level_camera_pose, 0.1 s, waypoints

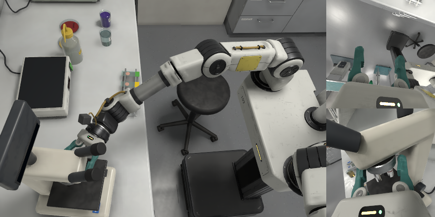R -165 690 203, -49 0 -87, -87 1 49, 72. L 228 516 -153, 0 100 0, -11 0 99, 72. Camera 947, 9 87 49, 99 -10 0
R459672301451500413413501549072 L557629212500600500489500599072

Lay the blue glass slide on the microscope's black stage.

R461672304451500413413501549072
